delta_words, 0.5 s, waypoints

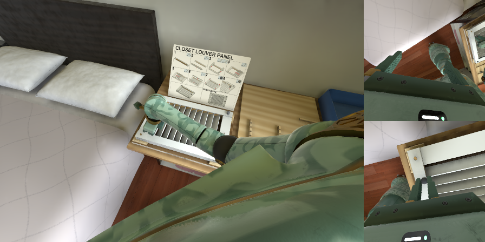R -141 631 369, -23 97 8, 31 0 95, 16. L -537 148 59, 0 100 0, 88 0 47, 110. Base. Head -28 56. Camera 1517, 0 83 56, 100 0 0

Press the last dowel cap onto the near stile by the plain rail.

R left 61 down 14 away 9 tipaway 1 ccw 1 close 16 L right 0 B500500500
